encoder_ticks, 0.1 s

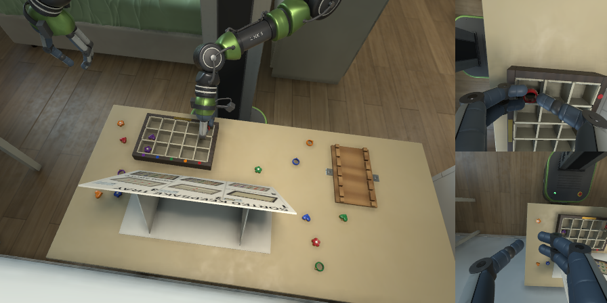R joints 21 -17 134 -34 -95 -129, 322 -380 254, 0 0 -100, -13 99 0, 22, tips 0 -20 146, 12 19 146, -12 19 146. L joints -55 -8 90 -39 -60 -113, 347 -42 41, 5 0 -100, 100 -3 5, 14, tips 0 16 130, 12 -14 131, -12 -16 131. Torso joints 761. Base. Camera 797 56 730, -48 -3 -88, -11 99 3
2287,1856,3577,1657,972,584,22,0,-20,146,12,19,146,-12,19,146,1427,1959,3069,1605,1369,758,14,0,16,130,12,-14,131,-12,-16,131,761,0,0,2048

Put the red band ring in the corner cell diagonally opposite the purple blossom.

2287,1856,3577,1657,972,584,22,0,-20,146,12,19,146,-12,19,146,1432,1962,3065,1614,1374,753,0,0,11,127,12,-10,129,-12,-13,130,761,0,0,2048
